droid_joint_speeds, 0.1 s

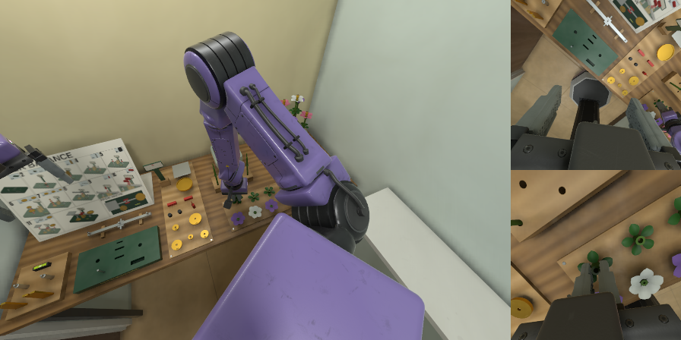R joints 128 5 -10 124 51 -1 -8, 376 -329 54, 5 -7 -100, -80 -60 0, 13. L joints 141 -7 29 62 16 -96 58, 565 37 404, 0 0 -100, 0 -100 0, 94. Torso joints 829. Base. Head -55 52. Camera 93 -62 730, 35 -50 -79, -82 -57 0

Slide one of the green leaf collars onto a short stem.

[0.30, -0.52, -0.45, -0.19, 0.06, -1.01, 0.53, 0.92, -0.01, -0.02, 0.00, -0.03, 0.01, -0.02, 0.01, 0.00, 0.000, 0.000, 0.000, 0.00, 0.00, 0.00]
